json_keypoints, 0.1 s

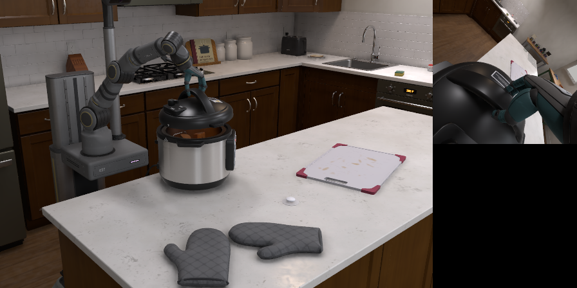R 493 201 352, -2 -6 -100, 15 99 -6, 28, tips 12 18 104, 18 60 105, 4 59 105. Base. Camera 1876 -872 753, -72 61 -33, 65 76 0
{"arm": {"points": [495.1, 208.7, 471.8, 489.0, 177.4, 353.6, 496.4, 225.3, 350.5], "thumb": [12.4, 18.1, 104.2], "index": [17.8, 59.6, 105.0], "middle": [3.7, 58.7, 104.7]}, "base": [0.0, 0.0, 0.000]}

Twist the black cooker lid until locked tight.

{"arm": {"points": [494.5, 214.4, 464.7, 487.9, 185.2, 347.3, 493.6, 216.8, 343.6], "thumb": [15.0, 40.6, 97.2], "index": [16.9, 46.4, 101.2], "middle": [3.3, 52.2, 102.2]}}
